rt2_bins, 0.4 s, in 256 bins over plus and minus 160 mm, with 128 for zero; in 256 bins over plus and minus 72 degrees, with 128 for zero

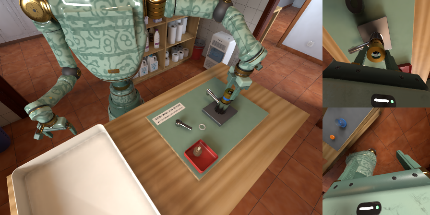R 362 -306 787, 0 0 -100, 0 -100 0, 110. L 392 555 1004, -1 0 -100, 100 -4 -1, 48. Base. Camera 828 131 1505, -62 12 -78, 17 99 3

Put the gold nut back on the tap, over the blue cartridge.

0 128 128 128 128 128 128 0 128 128 123 128 128 128 168 128 128 128
